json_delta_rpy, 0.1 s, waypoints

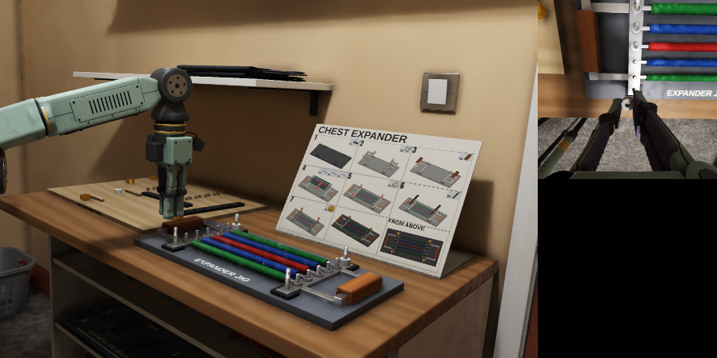R 425 -449 101, 0 -1 -100, 0 -100 1, 17. Base. Camera -180 -1231 354, 75 64 -19, 66 -75 5

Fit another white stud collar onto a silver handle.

{"arm": {"position": {"x": 6.8, "y": -11.3, "z": -8.5}, "grip": 0.07}, "base": {"forward": 0.0, "left": 0.8, "turn_left": 0.0}}
